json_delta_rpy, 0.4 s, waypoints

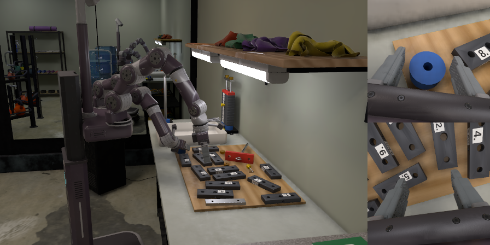R 375 -514 142, 18 -8 -98, -41 -91 -1, 70. L 431 -102 42, 61 62 -49, 71 -71 -1, 74. Base. Camera -260 -1709 662, 39 88 -26, 92 -40 0

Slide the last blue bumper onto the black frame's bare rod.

{"right": {"position": {"x": 0.0, "y": 0.1, "z": 0.0}}, "left": {"position": {"x": 0.0, "y": 0.0, "z": -8.0}, "rotation": {"roll": -0.4, "pitch": 0.1, "yaw": 0.0}}, "base": {"forward": -0.1, "left": -0.2, "turn_left": 0.0}}
